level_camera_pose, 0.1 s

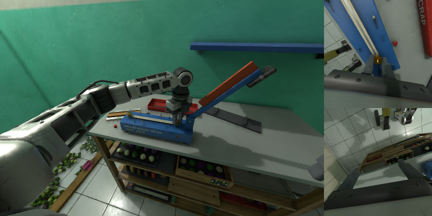R 338 204 74, 0 100 0, -93 0 38, 110. L 73 334 387, 0 100 0, 81 0 59, 23. Base. Camera 425, 0 56 83, 100 0 0
R584551269500600500407500538110 L518584347500600500581500559023 B500500500

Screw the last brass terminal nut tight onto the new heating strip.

L518584347500600500595500531000
